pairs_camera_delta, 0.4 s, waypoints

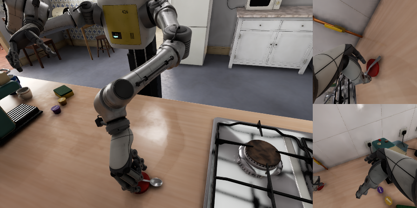R -445 -166 608, 57 82 -2, -74 50 -45, 104, tips 9 -10 133, 25 112 135, 7 113 135, -11 113 131. L -48 210 474, 54 70 46, 16 -63 76, 29, tips 14 -20 134, 16 -82 135, 7 -48 78, -11 -43 71. Camera 488, -7 -78 -62

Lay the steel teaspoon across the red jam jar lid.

R: position x=+0 y=+0 z=+0 rotation rx=-0.1 ry=+0.0 rz=+0.0 | L: position x=+0 y=-35 z=-16 grip=+1 thumb thumb_x=+0 thumb_y=+1 thumb_z=+0 index index_x=+0 index_y=+0 index_z=+0 middle middle_x=+0 middle_y=+1 middle_z=+2 ring ring_x=+0 ring_y=+0 ring_z=+0
